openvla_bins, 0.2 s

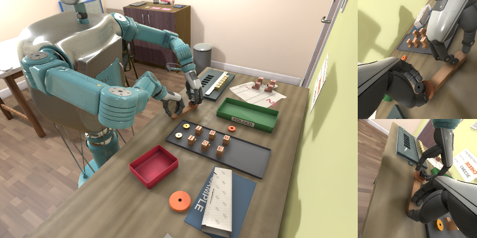R -25 -28 980, 5 77 63, 90 -31 32, 18, tips 15 30 125, 24 63 125, 6 64 125. L 70 -92 1027, 3 77 64, -55 -52 65, 33, tips 15 -23 124, 24 -71 125, 6 -71 125. Base. Camera 623, -3 -78 -63

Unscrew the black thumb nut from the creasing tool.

128 128 128 128 128 128 56 128 128 128 128 128 128 128 128 128 129 128 129 129 185 173 88 128 128 128 128 128 128 128 128 128 128 128 128
